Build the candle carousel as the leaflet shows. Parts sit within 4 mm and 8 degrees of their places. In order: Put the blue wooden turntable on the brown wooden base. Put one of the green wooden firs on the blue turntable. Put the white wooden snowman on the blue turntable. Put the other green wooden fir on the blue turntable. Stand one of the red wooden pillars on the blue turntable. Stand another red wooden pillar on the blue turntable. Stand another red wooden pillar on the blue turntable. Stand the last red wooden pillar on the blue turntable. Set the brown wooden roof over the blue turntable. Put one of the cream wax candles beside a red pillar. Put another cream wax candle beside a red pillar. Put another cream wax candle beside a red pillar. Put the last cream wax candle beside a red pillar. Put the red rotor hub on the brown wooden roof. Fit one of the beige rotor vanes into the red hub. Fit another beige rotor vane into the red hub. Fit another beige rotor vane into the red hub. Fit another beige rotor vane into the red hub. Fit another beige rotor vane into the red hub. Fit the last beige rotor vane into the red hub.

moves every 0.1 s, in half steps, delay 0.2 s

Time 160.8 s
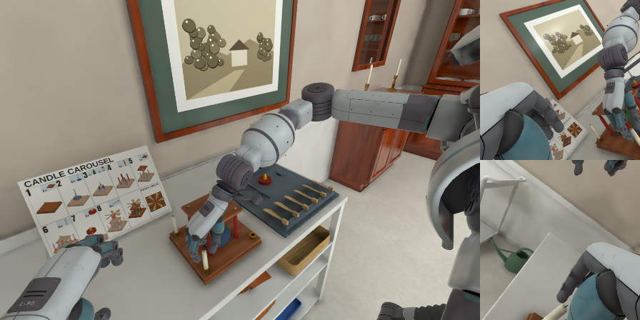C528 R471637367492600497424492436016t522533653i523584655m509554589e572555464 L440592312495586551508551415062t522483653i530401654m506401654e528625239

R500444500m500500501e504466505
R500424503e505448504
R502408507
R507398518500504500500
R516404532501508498500e529442524
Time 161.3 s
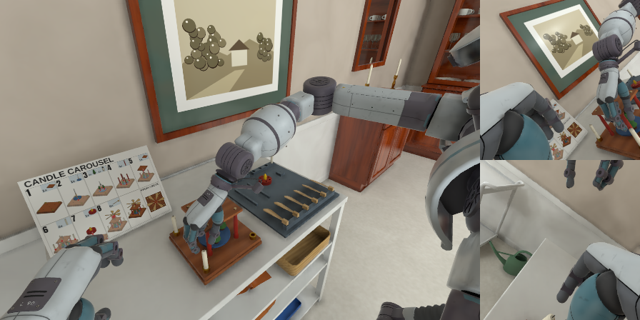C528 R471626367491600497424492436016t521533653i523584655m509554593e573548465 L440592312495586551508551415062t522483653i530401654m506401654e528625239

R522410554500510500500e544444538
R530428573498510499500e555452546
R537456590500512497500
R541480598500512497500
R543502602500514497500e576502562
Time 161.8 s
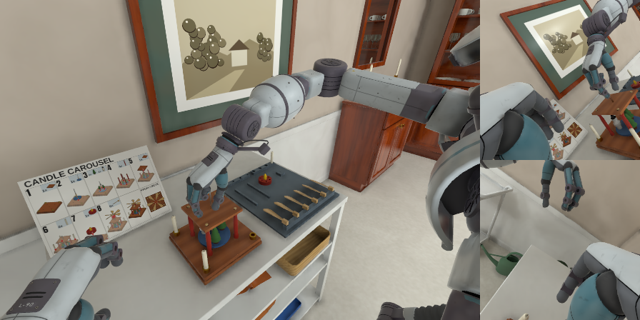C528 R476602378491600498420491441016t521533653i523584655m509554593e583533473 L440592311495586551508551415062t522483653i530401654m506401654e528625239

R542510601500514500500e577502558
R542516601501514498500e574504551
R542518601501514498500e577504548
R542518601500516497500e578502543
R544526601500516497500e573514540
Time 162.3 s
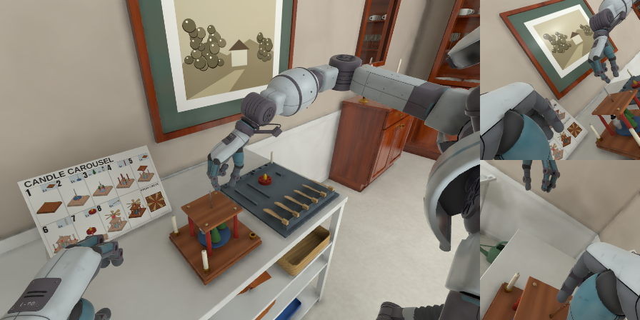C528 R487601404491600499413492452016t521533653i523584655m509554593e603533489 L440592312495586551508551415062t522483653i530401654m506401654e527625239

R540520600501516498500e577510538
R542522601501516498500e575514534
R540512600500516500500e580504530
R546524599500516497500e575512526
R542514601501518498500e573510522
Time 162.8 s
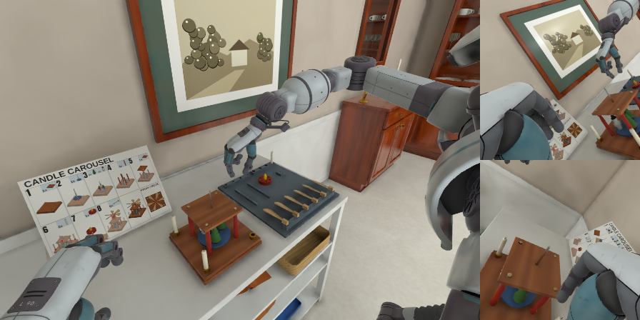C528 R498605431492600500407492465016t521533653i523584655m509554593e623535499 L440592312495586551508551415062t522483653i530401654m506401654e527625239

R544526601500518497500e570518520
R540520600498516499500e574514518
R540516600500516500500e572508514
R542520601501518498500e569510512
R543520602501518498500e566514509
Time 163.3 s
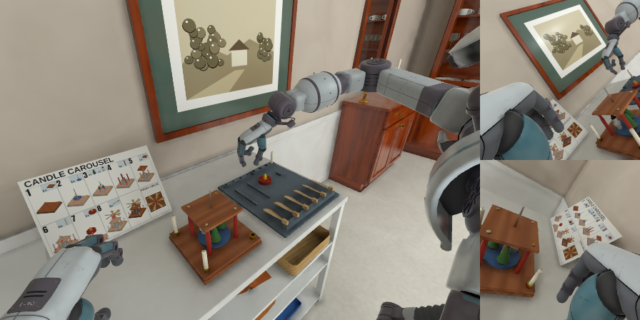C528 R510611457493600500402493479016t521533653i523584655m509554593e643539505 L440592312495586551508551415062t522483653i530401654m506401654e527625239

R542520601500516497500e564516508
R543522600500516497500e556512505
R542520601500516500500e553508502
R542516601500514500500
R543522600501514498500
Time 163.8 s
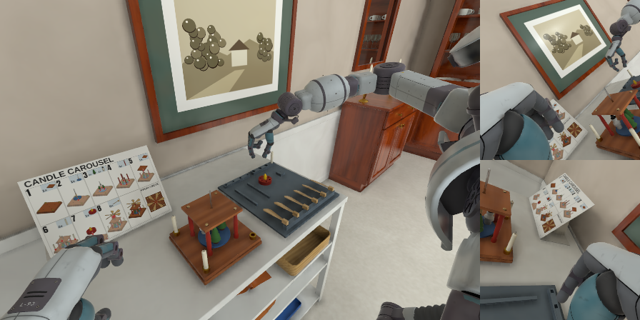C528 R521617484494600500400494495016t521533653i523584655m509554593e660543507 L440592312495586551508551415062t522483653i530401654m506401654e527625239

R542522601501514498500
R542520601500514500500e541508498
R543520600500514500500
R541520598500512500500
R542524597501510498500
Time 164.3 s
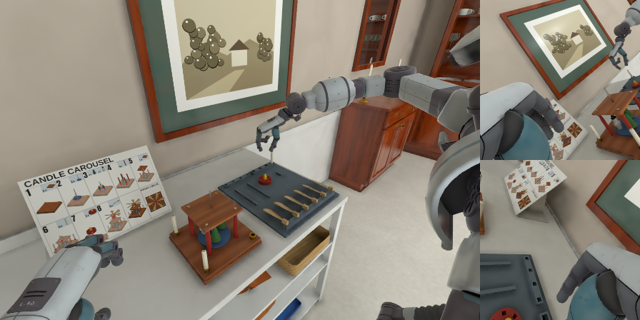C528 R532622510495600501400495507016t521533653i523584655m509554593e673546507 L440592312495586551508551415062t522483653i530401654m506401654e527625239

R537524588500510500500e518510499
R529522574500508500500
R520522553
R513524530501502498500
R505520514
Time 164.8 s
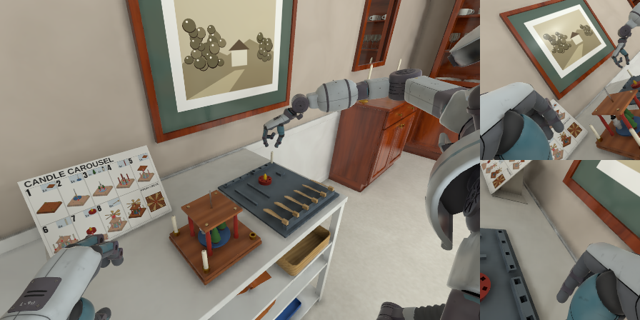C528 R542627534495600500402495517016t521533653i523584655m509554593e679549507 L440592312495586551508551415062t522483653i530401654m506401654e527625239

hold
hold
hold
hold
R501510498
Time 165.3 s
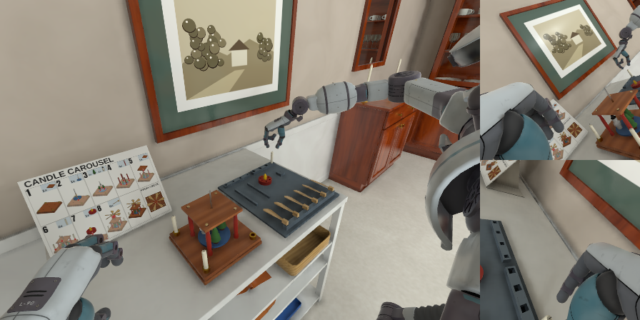C528 R544631538495600501402495518016t521533653i523584655m509554593e679551507 L440592312495586551508551415062t522483653i530401654m506401654e527625239

R501524498
R501538498
R500544500502500501500
R500540500e492510501
R500530500e492506501
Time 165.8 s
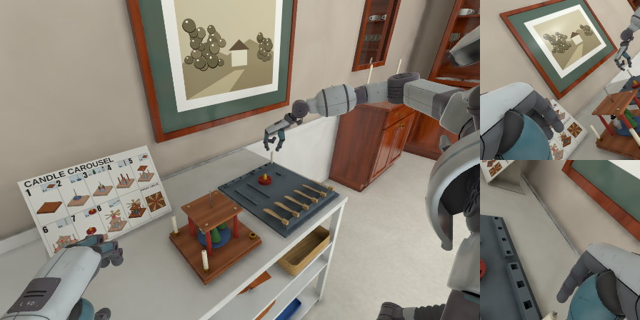C528 R544637538495600501402495517016t521533653i523584655m509554593e679553507 L440592312495586551508551415062t522483653i530401654m506401654e527625239

Re494500501
R502506501
hold
Rt500501500i500498500
Rt500504500i500495500
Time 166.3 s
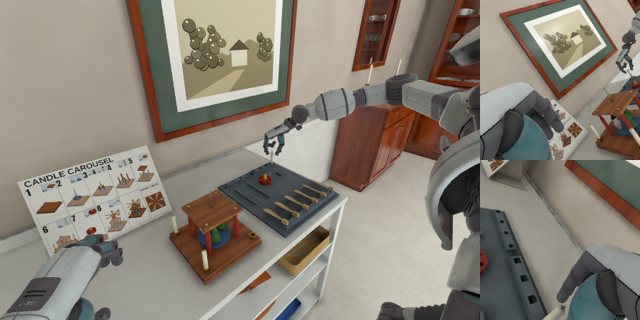C528 R544642538495600502402495517016t521533653i523584655m509554593e678554507 L440592312495586551508551415062t522483653i530401654m506401654e527625239

hold
Rt500504500i501495500
Rt500504500i501495500
Ri501495500
Rt500504500i500495500
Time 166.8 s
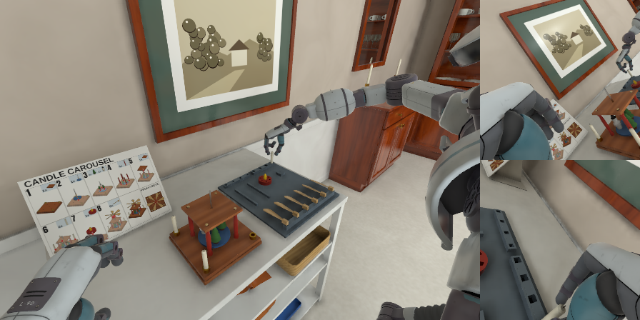C528 R544642538495600502402495517009t521537653i523578655m509554593e678555507 L440592312495586551508551415062t522483653i530401654m506401654e527625239

Rt500504500i500495500
Rt500504500
Rt500500499i500498500
Rt500505498i501493497m500500499
R500500500t501511497i502488496m500499496
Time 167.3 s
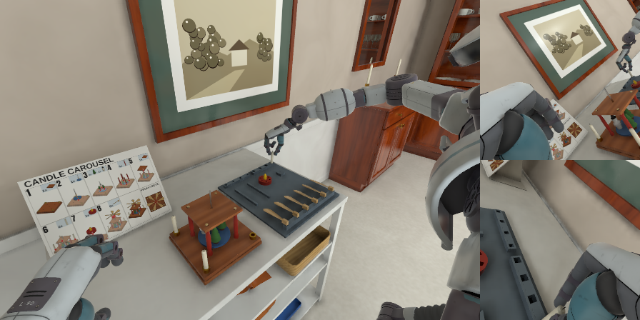C528 R544642538495600502402495517002t521541653i524573656m509554593e678555507 L440592312495586551508551415062t522483653i530401654m506401654e527625239

Rt502515496i503486495
Rm500500496
Rt502514496i502486495m500500496
Rm500500496
Rm500500496
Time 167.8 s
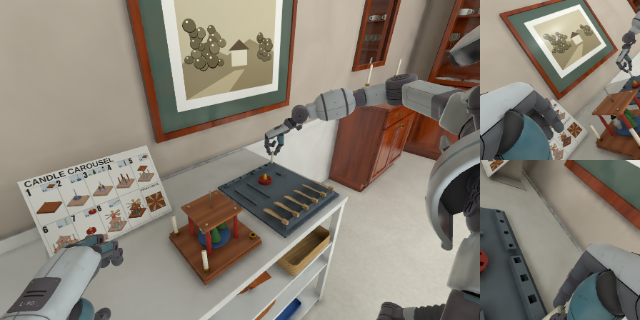C528 R544642538495600502402495517000t521542653i525571655m509554588e678555507 L440592312495586551508551415062t522483653i530401654m506401654e527625239

R500498500m500500496
R500488500
R498472499m500500496
R499454494
R496442485500502500500
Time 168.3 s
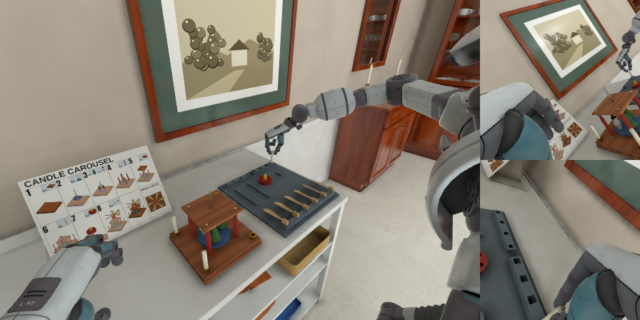C528 R544640538495600502402495517000t521542653i524571655m509554582e678554507 L440592312495586551508551415062t522483653i530401654m506401654e527625239

R490440457498506499500m500502498
R481444428498510499500e504464498
R477460408500512500500
R474474398500514500500
R473492392500516500500
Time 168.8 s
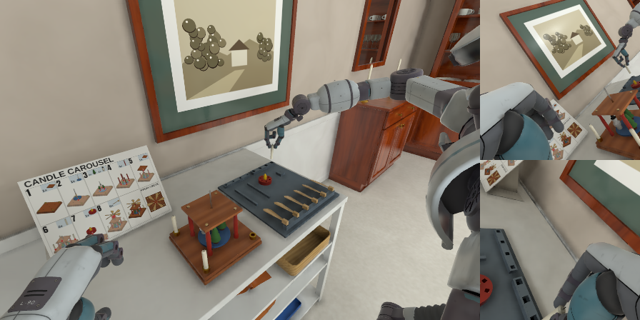C528 R542626527495600502403495523001t521542653i524571655m509556579e680549507 L440592312495586551508551415062t522483653i530401654m506401654e528625239

R472496394500518500500e468494503
R472502394498520499500e455494504
R473502392498520499500e448498503
R473500392500522500500e443502502
R473502392500522500500e432506501
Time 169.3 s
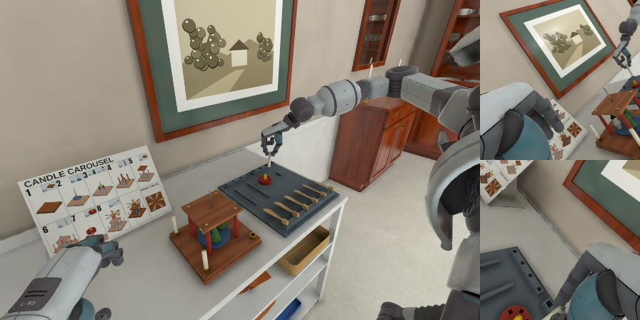C528 R534624500495600502408495538001t521542653i524571655m509556579e674546507 L440592312495586551508551414062t522483653i530401654m506401654e527625239

R472502394500522500500e423504500
R473506392498522499500e411504496
R470502393500522500500t503514496e400502490
R473504392501522498500e395504486
R473504392501522498500e386506479
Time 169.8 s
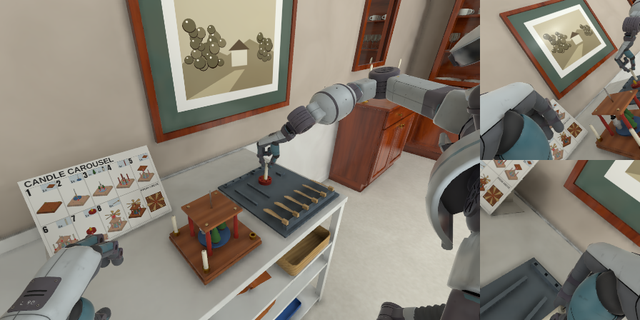C528 R527625471495600503417495556001t521542653i524571655m509556579e656547507 L440592312495586551508551414062t522483653i530401654m506401654e527625239

R472504394500522500500e382506471
R473504392500522500500e379508464
R472500394500522500500e378508456
R473506392500520497500e377514448
R472502394501520498500e380512443
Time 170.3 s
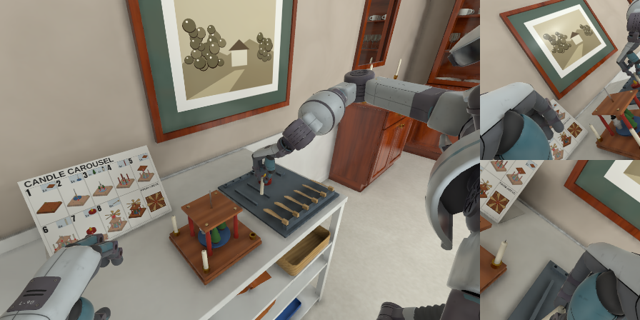C528 R520625443496600504430494572001t521542653i524571655m509556578e627548501 L440592312495586551508551414062t522483653i530401654m506401654e527625239

R473502392501518498500e384514435
R473506392500518500500e388520429
R472504397500516500500e396520425
R476510402500514500500e408522426
R480512417501510498500e425522434
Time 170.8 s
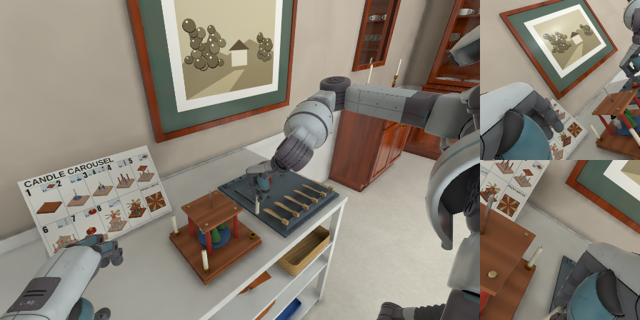C528 R513626415497600505444494583001t521542653i524571655m509556578e596552486 L440592312495586551508551414062t522483653i530401654m506401654e527625239

R483514432500508500500e439500442
R490520460e462486461
R495520484e480482477
R500514497e495490494
hold
